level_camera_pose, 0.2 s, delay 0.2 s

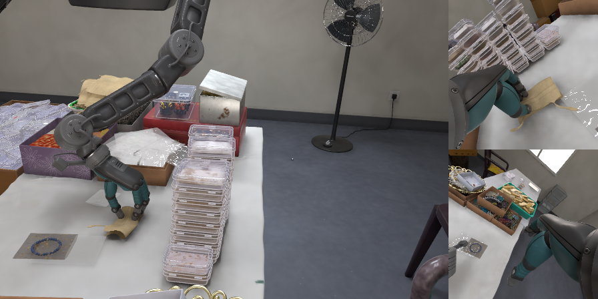R -468 199 764, 0 100 0, -8 0 -100, 96, tips 15 -12 123, 21 106 124, 4 106 125, -13 107 122. L -198 546 790, 8 100 -2, -99 8 12, 17, tips 16 -28 124, 21 -61 126, 4 -59 126, -13 -59 121. Camera 565, 2 43 90, 100 -4 0
R383550441500600500492500400096t500500500i500500500m500500500r500500500 L450637447508600498401508512017t500500500i500500500m500500500r500500500

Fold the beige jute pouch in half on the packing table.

L450637448502600500401502512015t500500501i500503499
